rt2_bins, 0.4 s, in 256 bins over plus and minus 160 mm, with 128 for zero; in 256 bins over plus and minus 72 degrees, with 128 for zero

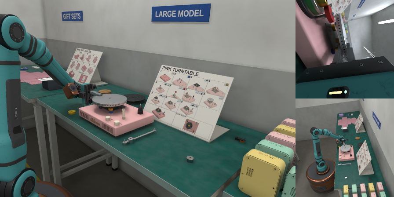R 350 368 102, 81 -59 0, 0 0 100, 14. Base. Camera 579 -756 460, 2 95 -30, 100 -1 3

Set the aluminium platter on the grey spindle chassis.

0 128 128 123 128 128 128 255 128 128 128
